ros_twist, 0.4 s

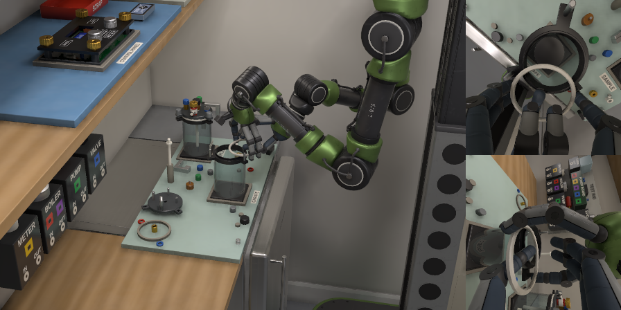R 445 82 192, 82 52 -24, 26 4 97, 23, tips 0 -21 146, 12 19 147, -12 19 147. L 446 78 170, -9 -6 -99, 64 -77 -1, 92, tips 0 55 145, 12 -53 147, -12 -54 147. Base. Camera 124 1795 1117, 18 -85 -49, -98 -21 0

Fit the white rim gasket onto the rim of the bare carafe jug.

right_twist: {linear: {x: 0.000, y: 0.000, z: 0.000}, angular: {x: 0.00, y: 0.00, z: 0.00}}
right_gripper: {position: 0.023}
right_thumb: {thumb_x: 0.000, thumb_y: 0.000, thumb_z: 0.000}
right_index: {index_x: 0.000, index_y: 0.000, index_z: 0.000}
right_middle: {middle_x: 0.000, middle_y: 0.000, middle_z: 0.000}
left_twist: {linear: {x: -0.001, y: 0.002, z: 0.022}, angular: {x: 0.00, y: 0.00, z: 0.00}}
left_gripper: {position: 0.077}
left_thumb: {thumb_x: 0.000, thumb_y: 0.000, thumb_z: 0.000}
left_index: {index_x: 0.000, index_y: 0.000, index_z: 0.000}
left_middle: {middle_x: 0.000, middle_y: 0.000, middle_z: 0.000}
cmd_vel: {linear: {x: 0.000, y: 0.000}, angular: {z: 0.000}}
